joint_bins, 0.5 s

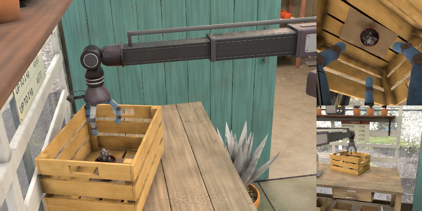R joints -63 263 270 0 -90 107, 496 864 243, 0 0 -100, 72 -69 0, 101, tips 0 -59 147, 51 29 147, -51 29 147. Torso joints 809. Camera -646 1299 844, 78 -46 -41, -53 -84 -6

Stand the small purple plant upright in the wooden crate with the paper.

128 128 128 128 128 128 183 128 128 128 128 128 128 128 128 128 143
